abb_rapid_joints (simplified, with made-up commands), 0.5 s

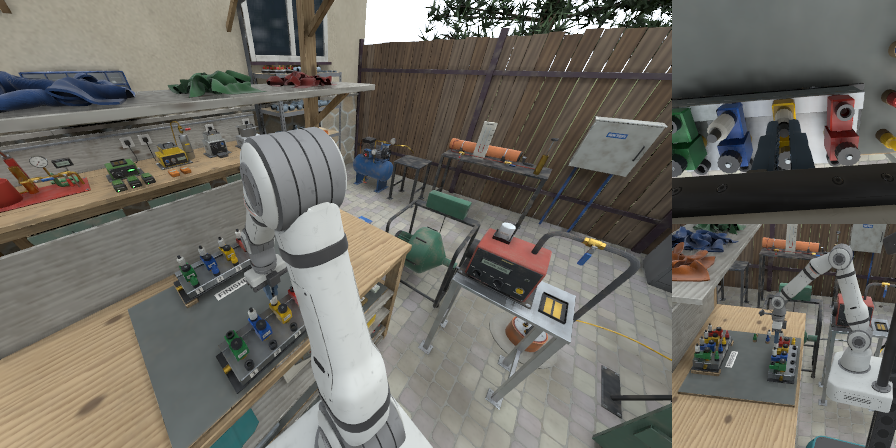R joints 1 16 124 1 39 -12, 476 -9 138, 1 1 -100, 17 -99 0, 10. Torso joints 540. Base. Camera -6 98 728, 65 -49 -58, -60 -80 0
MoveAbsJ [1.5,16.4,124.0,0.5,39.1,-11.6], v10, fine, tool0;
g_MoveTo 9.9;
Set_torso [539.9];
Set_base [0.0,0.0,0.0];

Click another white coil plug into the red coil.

MoveAbsJ [1.5,16.0,123.8,0.6,39.8,-11.6], v10, fine, tool0;
g_MoveTo 24.9;
Set_base [0.2,0.0,0.0];
